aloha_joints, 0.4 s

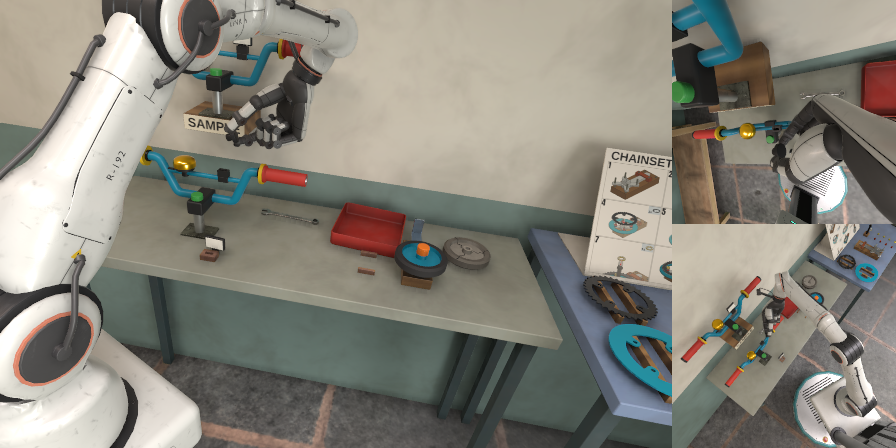R joints -6 34 66 -8 111 -15, 597 229 1061, -73 48 -48, 59 10 -80, 13, tips 22 41 176, 22 87 178, 9 64 89, -15 61 79, -31 60 72. Torso joints 463. Base. Camera -29 -403 1377, 74 42 -52, 54 -83 10
[-0.113, 0.599, 1.151, -0.143, 1.943, -0.261, 0.10, 0.022, 0.041, 0.176, 0.022, 0.087, 0.178, 0.009, 0.064, 0.089, -0.015, 0.061, 0.079, -0.031, 0.060, 0.072, 0.463, 0.000, 0.000, 0.000]

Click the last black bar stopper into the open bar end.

[0.091, 0.675, 1.159, 0.106, 1.862, -0.555, 0.00, 0.024, 0.061, 0.171, 0.025, 0.070, 0.172, 0.009, 0.064, 0.089, -0.014, 0.061, 0.080, -0.031, 0.059, 0.072, 0.463, 0.000, 0.000, 0.000]
